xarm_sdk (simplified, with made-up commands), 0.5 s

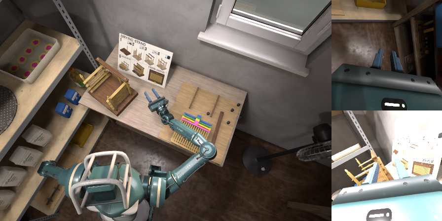R 599 -98 771, 79 61 4, 61 -77 -19, 45. L 183 339 215, 62 13 -77, 63 -66 40, 22. Base. Camera 77 -244 1850, 35 3 -93, 9 -100 0
right.set_servo_cartesian([599.4, -97.6, 770.8, -78.6, -78.8, -63.4])
right.set_gripper_position(344)
left.set_servo_cartesian([183.2, 339.3, 215.4, 152.6, -29.7, 57.9])
left.set_gripper_position(174)
base.move(0.0, 0.0, 0.0)

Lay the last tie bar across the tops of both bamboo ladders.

right.set_servo_cartesian([565.4, -200.3, 751.5, -106.1, -70.8, -56.6])
left.set_servo_cartesian([183.2, 339.3, 215.2, 152.6, -29.6, 57.9])
base.move(-0.1, -0.1, 0.0)
